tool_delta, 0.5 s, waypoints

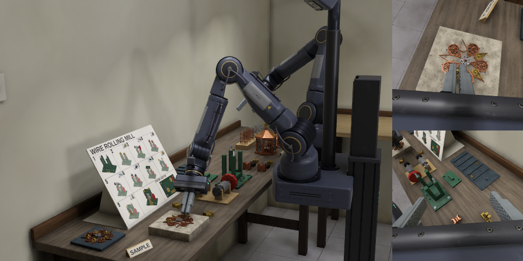R 224 393 2169, -66 61 -45, -50 9 86, 110. L -47 612 1500, -21 70 -68, -96 -1 28, 5. Camera 670, 0 22 98, 100 2 0

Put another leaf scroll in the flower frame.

R500500500 L494500506499500500501
